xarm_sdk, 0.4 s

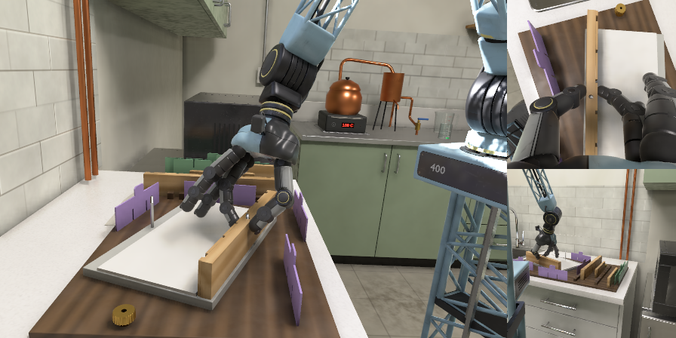R 617 -65 86, 39 31 -87, 70 -71 6, 15, tips 0 -20 175, 30 97 176, 0 19 179, -30 97 176. Camera 865 461 331, -42 -87 -26, -90 42 6
arm.set_servo_cartesian([617.0, -65.4, 86.2, 176.1, -29.8, 46.3])
arm.set_gripper_position(86)
arm.move_thumb(0.0, -19.9, 175.4)
arm.move_index(30.3, 96.8, 175.9)
arm.move_middle(0.0, 18.7, 178.5)
arm.move_ring(-30.3, 96.8, 175.9)

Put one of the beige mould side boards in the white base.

arm.set_servo_cartesian([617.1, -65.2, 84.9, 176.1, -29.7, 46.3])
arm.set_gripper_position(129)
arm.move_thumb(0.0, -24.9, 175.0)
arm.move_index(30.3, 97.2, 175.8)
arm.move_middle(0.0, 23.1, 177.5)
arm.move_ring(-30.3, 97.2, 175.8)
